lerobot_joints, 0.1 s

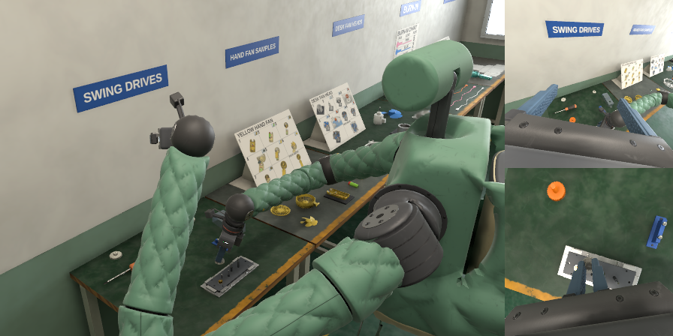R joints 51 37 -73 121 -138 89 59, 648 -44 90, 33 9 -94, 28 -96 1, 12. L joints 54 46 -19 138 -110 76 19, 628 158 590, 65 -66 -39, -74 -67 -10, 110. Torso joints 738. Base. Camera 14 1001 1022, 39 -80 -45, -90 -44 0
{"right_j1.pos": 51.2, "right_j2.pos": 37.1, "right_j3.pos": -72.6, "right_j4.pos": 121.4, "right_j5.pos": -137.7, "right_j6.pos": 88.8, "right_j7.pos": 59.4, "right_grip.pos": 11, "left_j1.pos": 53.8, "left_j2.pos": 46.1, "left_j3.pos": -19.4, "left_j4.pos": 137.5, "left_j5.pos": -109.8, "left_j6.pos": 76.2, "left_j7.pos": 18.8, "left_grip.pos": 100, "t1.pos": 737.8, "forward.pos": 0.0, "left.pos": 0.0, "turn_left.pos": 0.0}

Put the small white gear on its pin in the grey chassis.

{"right_j1.pos": 50.5, "right_j2.pos": 36.3, "right_j3.pos": -74.5, "right_j4.pos": 121.2, "right_j5.pos": -139.0, "right_j6.pos": 87.5, "right_j7.pos": 60.0, "right_grip.pos": 8, "left_j1.pos": 54.0, "left_j2.pos": 46.0, "left_j3.pos": -19.5, "left_j4.pos": 137.5, "left_j5.pos": -109.8, "left_j6.pos": 76.4, "left_j7.pos": 18.9, "left_grip.pos": 100, "t1.pos": 736.6, "forward.pos": -0.1, "left.pos": 0.0, "turn_left.pos": 0.0}
